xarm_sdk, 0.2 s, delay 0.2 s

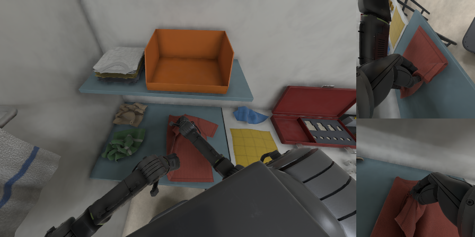R 551 -240 815, 39 27 -88, 68 -73 8, 0, tips 11 44 101, 19 47 106, 3 50 106, -11 41 103, -23 43 92. L 321 -82 883, 47 13 -87, 19 95 24, 0, tips 14 -37 103, 18 -50 106, 4 -49 104, -10 -44 102, -23 -46 92. Base. Head -26 52. Camera 121 -33 1475, 56 -27 -78, -43 -90 0
right.set_servo_cartesian([551.3, -239.8, 815.0, 174.7, -28.0, 45.4])
right.set_gripper_position(0)
right.move_thumb(11.4, 43.9, 100.6)
right.move_index(19.4, 47.3, 105.8)
right.move_middle(3.5, 49.8, 106.2)
right.move_ring(-10.6, 41.0, 102.5)
right.move_little(-22.9, 43.0, 91.6)
left.set_servo_cartesian([321.0, -82.1, 883.2, 164.7, 25.1, 162.3])
left.set_gripper_position(0)
left.move_thumb(13.7, -37.4, 102.8)
left.move_index(17.7, -49.5, 105.5)
left.move_middle(3.7, -49.4, 104.5)
left.move_ring(-10.5, -43.6, 102.3)
left.move_little(-23.1, -45.8, 91.7)
base.move(0.0, 0.0, 0.0)
head.move(-25.7, 51.5)

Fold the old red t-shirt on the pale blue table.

right.set_servo_cartesian([551.4, -239.8, 814.9, 174.9, -28.4, 45.3])
right.move_thumb(14.8, 54.3, 95.6)
right.move_index(17.1, 34.3, 100.6)
right.move_middle(3.7, 42.2, 102.3)
right.move_ring(-10.6, 40.9, 102.5)
right.move_little(-22.8, 43.0, 91.7)
left.set_servo_cartesian([307.6, -102.6, 866.5, 158.5, 26.3, 159.0])
left.move_thumb(14.5, -49.1, 97.5)
left.move_index(17.0, -38.5, 101.5)
left.move_middle(3.9, -46.2, 103.2)
left.move_ring(-10.5, -43.5, 102.3)
left.move_little(-23.0, -45.8, 91.7)
